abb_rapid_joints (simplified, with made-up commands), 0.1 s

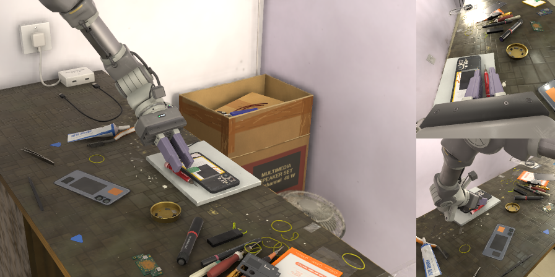R joints -6 77 -12 73 -57 56 -39, 586 -195 48, -5 -83 -56, -100 7 0, 19. Torso joints 146. Camera -110 -1078 667, 59 67 -45, 76 -65 1
MoveAbsJ [-6.0,76.9,-11.6,72.7,-57.2,56.2,-39.4], v10, fine, tool0;
g_MoveTo 18.8;
Set_torso [145.8];

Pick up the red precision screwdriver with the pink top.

MoveAbsJ [-6.0,77.9,-11.5,71.9,-57.2,56.0,-39.1], v40, fine, tool0;
